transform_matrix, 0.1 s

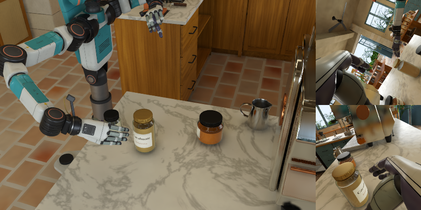R 386 -553 152, 17 80 -57, 98 -20 1, 93, tips 15 -10 122, 21 103 119, 4 105 123, -13 106 120, -28 101 99. L 379 -60 309, 47 -52 -71, 6 82 -57, 87, tips 15 4 122, 24 -98 121, 6 -99 123, -9 -32 79, -18 -32 70. Camera 877 -1377 909, -29 76 -58, 94 34 -4
right matrix: 0.112 0.979 0.170 0.386 0.561 -0.203 0.802 -0.553 0.820 0.006 -0.573 0.152; gripper: 0.093; thumb: 0.015 -0.010 0.122; index: 0.021 0.103 0.119; middle: 0.004 0.105 0.123; ring: -0.013 0.106 0.120; little: -0.028 0.101 0.099
left matrix: -0.881 0.058 0.470 0.379 -0.226 0.821 -0.525 -0.060 -0.416 -0.568 -0.710 0.309; gripper: 0.087; thumb: 0.015 0.004 0.122; index: 0.024 -0.098 0.121; middle: 0.006 -0.099 0.123; ring: -0.009 -0.032 0.079; little: -0.018 -0.032 0.070

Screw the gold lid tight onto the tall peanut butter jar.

done
